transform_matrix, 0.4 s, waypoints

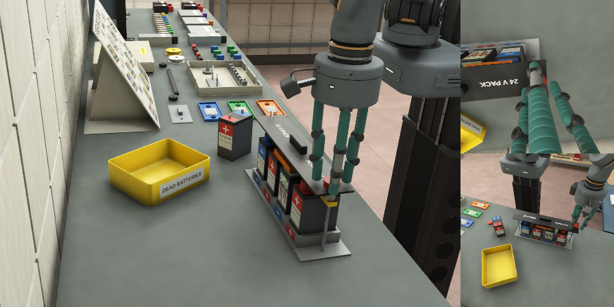R 445 484 152, 0 0 -100, -67 74 1, 41. Camera 779 1178 561, -20 -87 -45, -98 21 4
matrix: -0.744 -0.668 -0.004 0.445 -0.668 0.744 0.004 0.484 0.000 0.006 -1.000 0.152; gripper: 0.041

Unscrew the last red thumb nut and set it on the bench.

matrix: -0.740 -0.672 -0.003 0.446 -0.672 0.740 0.003 0.483 0.000 0.005 -1.000 0.152; gripper: 0.019
